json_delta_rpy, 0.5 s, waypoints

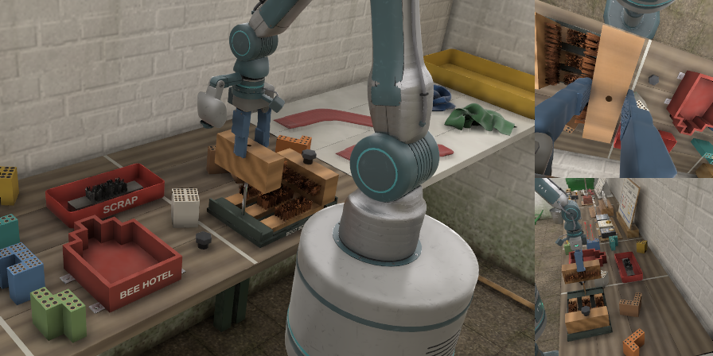R 390 51 208, 0 1 -100, -5 100 1, 48. Base. Camera -560 900 843, 62 -62 -48, -66 -75 11

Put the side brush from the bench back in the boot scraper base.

{"arm": {"position": {"x": -3.5, "y": -0.7, "z": -15.2}, "rotation": {"roll": -0.5, "pitch": 0.6, "yaw": 0.0}, "grip": 0.39}, "base": {"forward": 0.0, "left": 0.1, "turn_left": 0.0}}
